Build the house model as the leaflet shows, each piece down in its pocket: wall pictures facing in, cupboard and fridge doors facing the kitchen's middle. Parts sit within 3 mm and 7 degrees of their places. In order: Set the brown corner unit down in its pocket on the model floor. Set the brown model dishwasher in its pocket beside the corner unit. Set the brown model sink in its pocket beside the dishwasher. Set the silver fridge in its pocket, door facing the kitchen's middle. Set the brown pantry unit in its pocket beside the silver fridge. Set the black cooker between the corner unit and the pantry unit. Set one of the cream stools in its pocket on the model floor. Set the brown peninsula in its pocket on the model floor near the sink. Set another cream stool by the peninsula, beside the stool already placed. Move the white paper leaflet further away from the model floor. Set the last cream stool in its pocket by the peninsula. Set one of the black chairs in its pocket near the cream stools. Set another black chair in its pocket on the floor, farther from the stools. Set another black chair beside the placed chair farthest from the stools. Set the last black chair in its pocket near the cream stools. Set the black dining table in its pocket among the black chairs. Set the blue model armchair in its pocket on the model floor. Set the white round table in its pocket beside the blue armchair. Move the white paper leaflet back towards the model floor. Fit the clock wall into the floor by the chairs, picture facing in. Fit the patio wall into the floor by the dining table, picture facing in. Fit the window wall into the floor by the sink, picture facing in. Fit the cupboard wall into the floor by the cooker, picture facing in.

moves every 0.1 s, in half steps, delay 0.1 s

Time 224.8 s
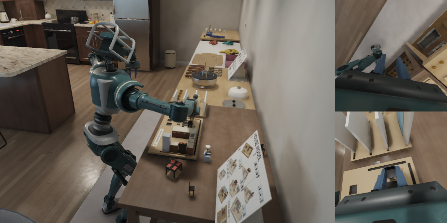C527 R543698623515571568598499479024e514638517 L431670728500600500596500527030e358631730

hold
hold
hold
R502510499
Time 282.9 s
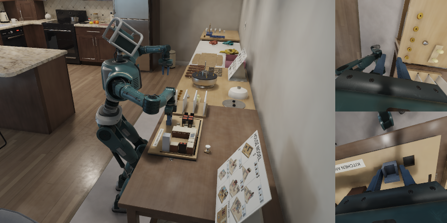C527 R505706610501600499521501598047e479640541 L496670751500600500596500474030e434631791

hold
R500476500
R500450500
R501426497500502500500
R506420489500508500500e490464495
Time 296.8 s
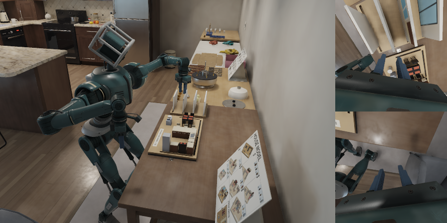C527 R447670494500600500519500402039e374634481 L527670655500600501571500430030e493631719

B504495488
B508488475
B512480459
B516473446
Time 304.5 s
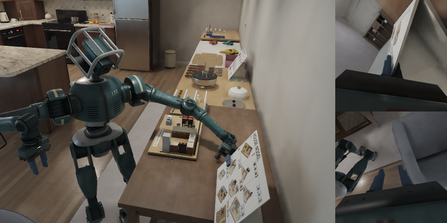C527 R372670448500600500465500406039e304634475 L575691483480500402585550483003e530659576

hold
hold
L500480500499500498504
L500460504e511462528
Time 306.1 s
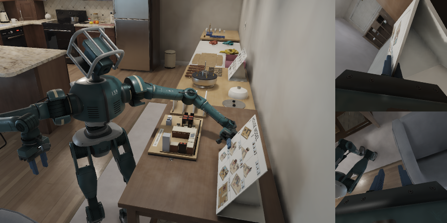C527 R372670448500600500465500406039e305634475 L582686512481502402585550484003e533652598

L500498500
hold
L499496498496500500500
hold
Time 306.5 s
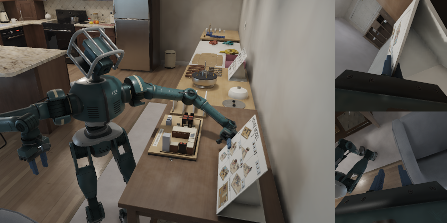C527 R372670448500600500465500406039e305634475 L582686512481501402585550484003e533652597

L498498501
hold
hold
L500512500
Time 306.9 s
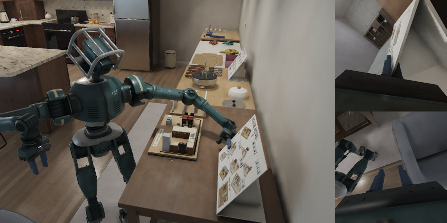C527 R372670448500600500465500406039e305634475 L582686512481501402585550484003e533652597

L500526500
L499528498496500501500
L500518500
L498508501
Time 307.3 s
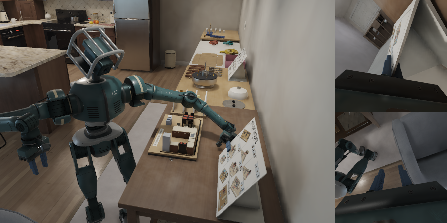C527 R372670448500600500465500406039e305634475 L582691512481500402585550484003e533655595

hold
hold
L498504501499502498527
hold
hold
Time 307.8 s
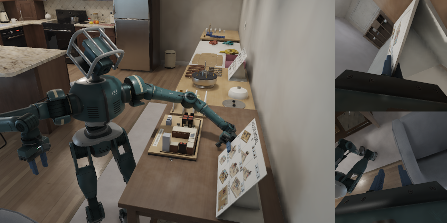C527 R372670448500600500465500406039e305634475 L582691512481500402585550484005e532656594

hold
hold
hold
hold
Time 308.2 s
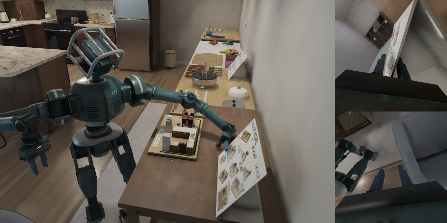C527 R372670448500600500465500406039e304634475 L582692512480500402585550483030e532657593

hold
L504500522
L510500548
L515500571
L515498578
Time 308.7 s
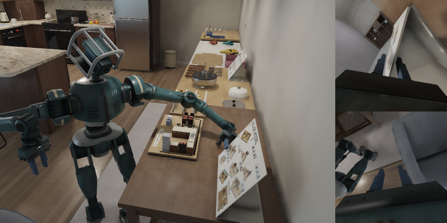C527 R372670448500600500465500406039e305634475 L583692518480500402585550483030e532657595

L513486572
L510468558
L500438532502500499500e501450551
L488418509506500493500
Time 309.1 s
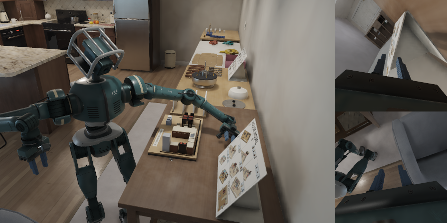C527 R372670448500600500465500406039e305634475 L586687532480500402585550483030e532655603

L461428494516504481500
L433454488526506468500
L412474483533510459500
L398488482537516453500
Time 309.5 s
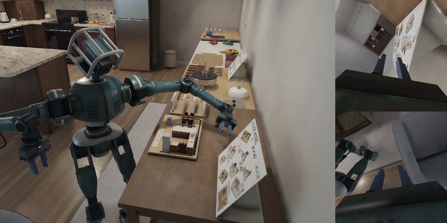C527 R372670448500600500465500406039e305634475 L576674531479517404592537487030e528642620

L394494482539522450500
L392496482540526450500
L393496484539528452500
L393496486541532456500
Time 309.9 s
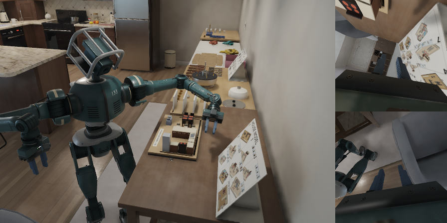C527 R372670448500600500465500406039e305634475 L553672527477550416597507478030e522641632

L394496488542536460500
L396494487541540462500
L397492489540544465500
L397490489540546469500
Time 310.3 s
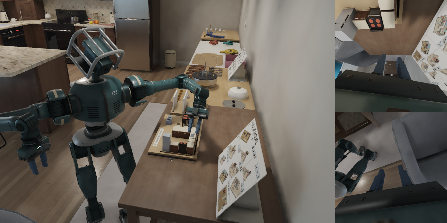C527 R372670448500600500465500406039e305634475 L530671524477578442587490452030e524640629

L397488489539546474500e535472415
L399488490538546481500e532460401
L413488491533542485500e525464404
L431490493527534492500
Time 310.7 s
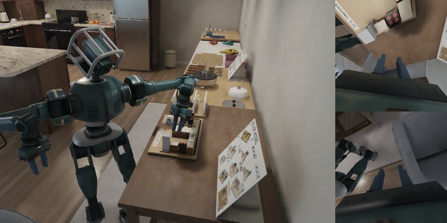C527 R372670448500600500465500406039e305634475 L509668522478594474564494423030e531634612

L458494497517522495500
hold
hold
L500502500
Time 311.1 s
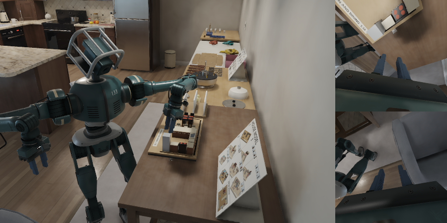C527 R372670448500600500465500406039e304634475 L501667521479597486553500415030e533630599

hold
B498503506
B492509519
B485516535
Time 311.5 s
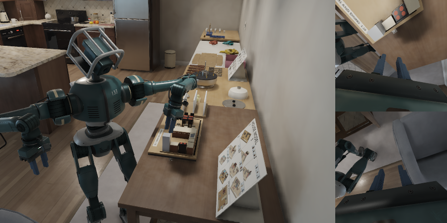C527 R373671448500600500466500406039e305634475 L502667523479597486554500416030e533630600

B479523550
B474528562
B471530569
B470531571
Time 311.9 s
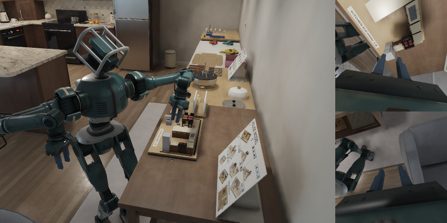C527 R396670459500600500481500402039e322634474 L511667553481597483566500425030e531630629

B471530568
B475526561
B480521549
B486515534
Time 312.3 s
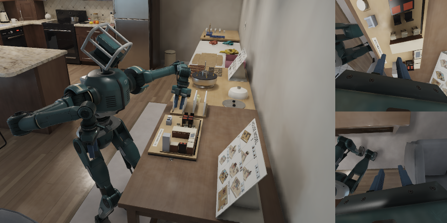C527 R421670477500600500500500400039e346634477 L516667591485597479580499439030e520630671

B493507516
B498504508
B499507512
B496514524
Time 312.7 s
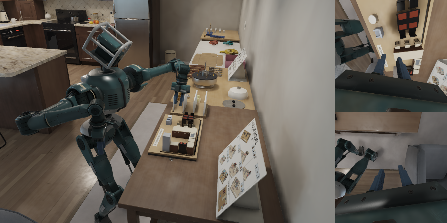C527 R427671482500600500505500400039e354634479 L516667600486597479583500444030e514630684

L502500506 B493521536
B491527545
B489531552
B488533556
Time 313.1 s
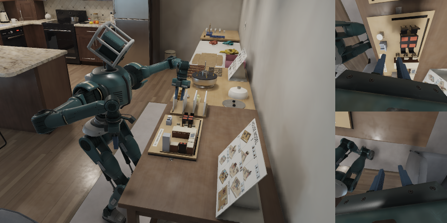C527 R443670494500600500516500401039e369634483 L519667622488597477588500453030e509630702

B488534558
B489534557
B490531553
B491527547
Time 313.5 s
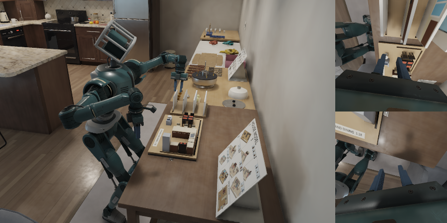C527 R462670514500600500531500405039e393634493 L518667652492597476594500467030e495630733

B492522539
B494517528
B497510516
hold
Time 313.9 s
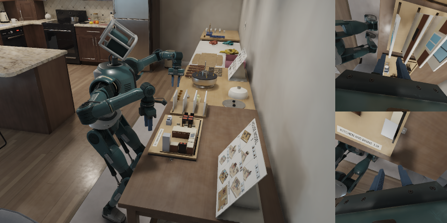C527 R475670532500600500542500409039e409634503 L514667676495597475598500478030e481630753

hold
hold
hold
hold
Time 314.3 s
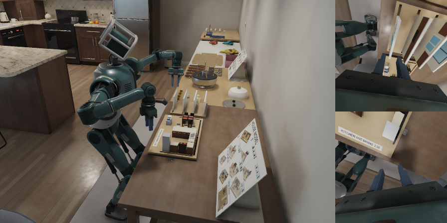C527 R476670533500600500543500410039e410634504 L514667677495597475598500479030e480630754

hold
hold
L500514504500500500494
L501526508500498500500
L501522508
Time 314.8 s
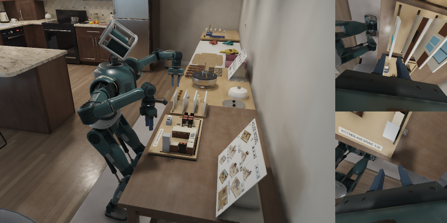C527 R476670533500600500543500410039e410634504 L514668677495597475598500479030e480631755

hold
hold
hold
hold
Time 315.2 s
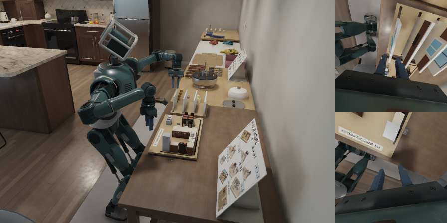C527 R476670533500600500543500410039e410634504 L514671678495597475598500480024e479632755

hold
hold
L501500497
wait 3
L500522494
L501544487
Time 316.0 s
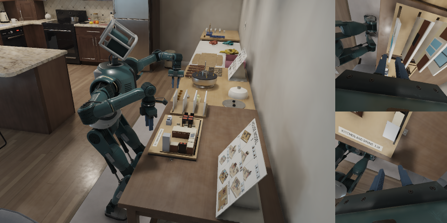C527 R476670533500600500543500410039e410634504 L514671678495597475598500480024e480632755

L500558485
L499560486
L497556486
L497548488
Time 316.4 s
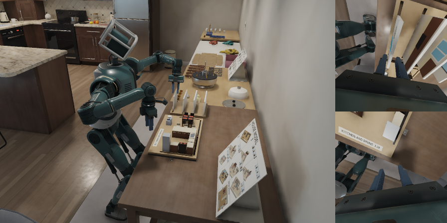C527 R476670533500600500543500410039e410634504 L514682675495597475598500480024e481635754

L499528492
hold
L500500500
hold
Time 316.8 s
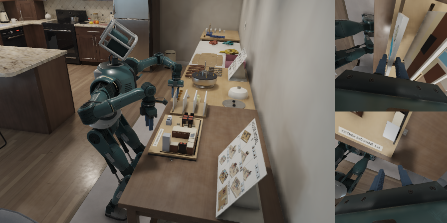C527 R476670533500600500543500410039e410634504 L514688673495597475598500480024e482636754

hold
L500500500500500500494
hold
L500500500500500500494
hold
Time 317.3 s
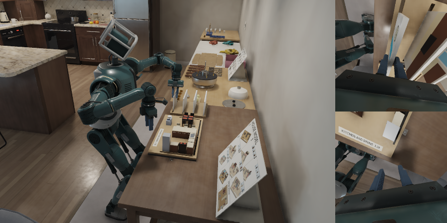C527 R476670533500600500543500410039e410634504 L514688673495597475598500480018e482637754

L500500500500500500496
hold
L500500500500500500497
hold
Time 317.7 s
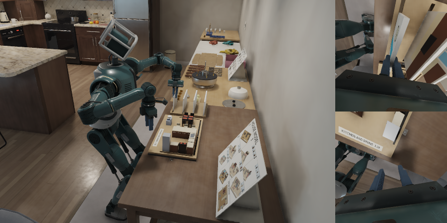C527 R476670533500600500543500410039e410634504 L514688673495597475598500480008e482637754

hold
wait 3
L500476500
L501450497500498500500
L502432484503484501500e514472486
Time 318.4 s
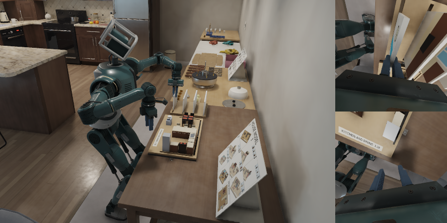C527 R476670533500600500543500410039e410634504 L514687674495597475598500480008e482636754

L501432470505466502500e523460476
L503454454509446501500e536466465
L506482440509430501500e547472449
L513498430508422499500e553474438
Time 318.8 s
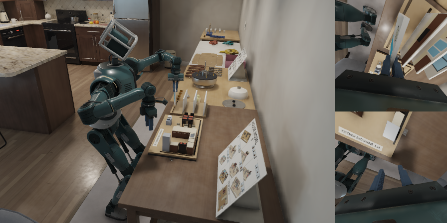C527 R476670533500600500543500410039e410634504 L514674666501598479600501509008e487630749

L525500428506420498500e553472428
L542500427503420497500e550470420
L560500427500422496500e546472415
L577498427498422494500
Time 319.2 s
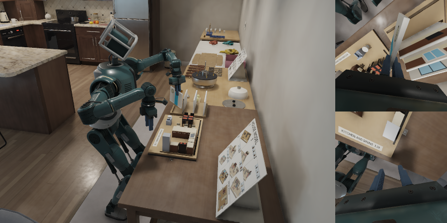C527 R476670533500600500543500410039e410634504 L521674651512598486579499562008e498624734

L587498427497424493500
L591500430494428491500
L585506437494436491500
L560520457495456493500
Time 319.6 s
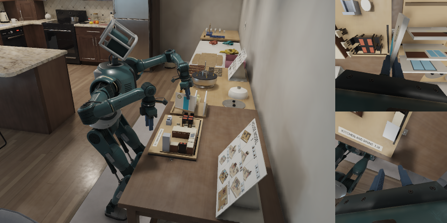C527 R476670533500600500543500410039e410634504 L539674635522597493536499593008e506620714

L532530477496476495500
L512522493
hold
L501502502500500500500
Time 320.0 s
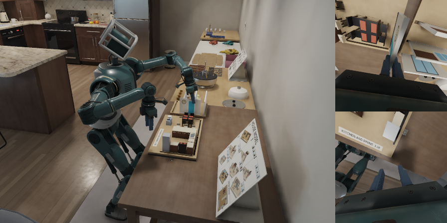C527 R476670533500600500543500410039e410634504 L545678631525597495520500598008e508622705

hold
L500500500
hold
hold
L504510500500500506500
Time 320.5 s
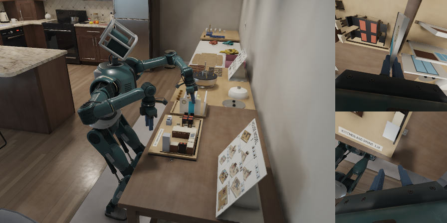C527 R476670533500600500543500410039e410634504 L545679631525597495520500598008e508622705

L509522501500500511500
L507524502499498509500
L504520500500498504500
L500516500499500503500
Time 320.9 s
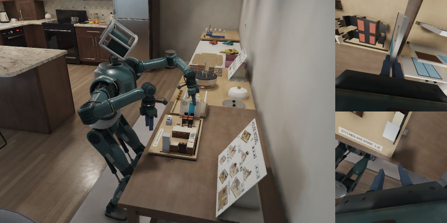C527 R476670533500600500543500410039e410634504 L547682631520598495519501598008e509625704

L500514500
L504508500
L506506500
L502506499500500496500
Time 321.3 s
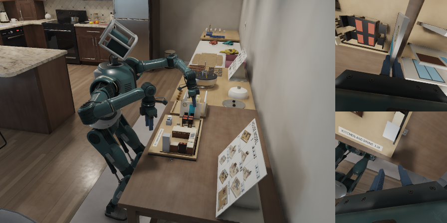C527 R476670533500600500543500410039e410634504 L547685631519598494520502598008e509626704

L497508499499500492500
L494510502499500492500
L494510502498500494500
L496506501499500496500
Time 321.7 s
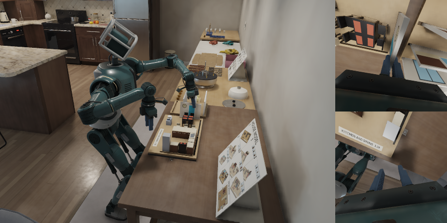C527 R476670533500600500543500410039e410634504 L546687631523597494520502598008e509627704

L498504501
hold
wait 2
L500504500500500500509
hold
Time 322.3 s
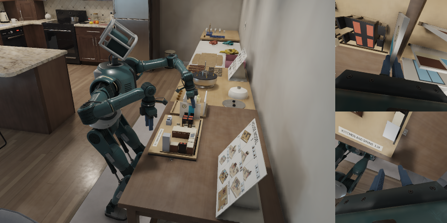C527 R476670533500600500543500410039e410634504 L546687631524597493520502598008e509627705

hold
hold
hold
hold
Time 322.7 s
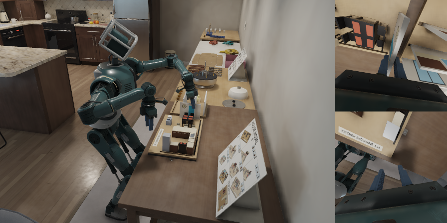C527 R476670533500600500543500410039e410634504 L546688631524597493520502598017e509627705

hold
hold
hold
hold
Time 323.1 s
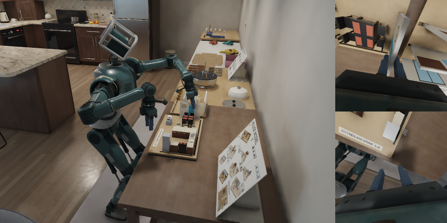C527 R476670533500600500543500410039e410634504 L546687631524597493520502598017e509627705

hold
L494478502e496482501
L491452504
L488428503
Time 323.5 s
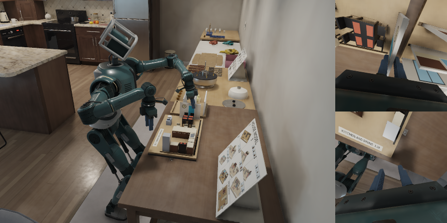C527 R476670533500600500543500410039e410634504 L546686631524597493520502598017e509626706

L491418506499496503500
L508420525494480507500
L525434548487462510500
L539462573481444516500
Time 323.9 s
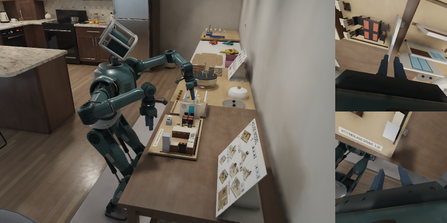C527 R476670533500600500543500410039e410634504 L544672632523597493517503598017e507619708

L545488588479434519500
L549500592478430521500
L549500592481428523500
L549500592484428526500
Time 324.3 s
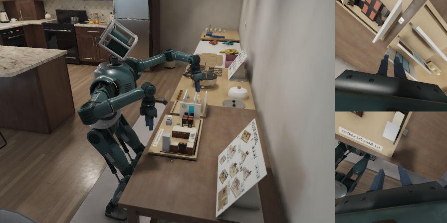C527 R476670533500600500543500410039e410634504 L554665650514598487468517593017e504620719

L549500592485428527500
L550502594487426527500
L549500592489428528500
L548504589491432527500
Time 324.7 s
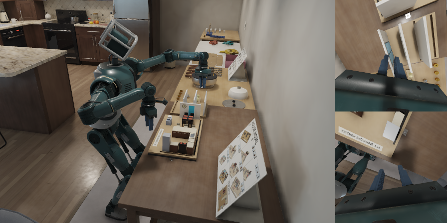C527 R476670533500600500543500410039e410634504 L565665670503598480422515561017e503623724

L543512578493438526500
L527528547497460519500
L512536519498482507500
L503528503
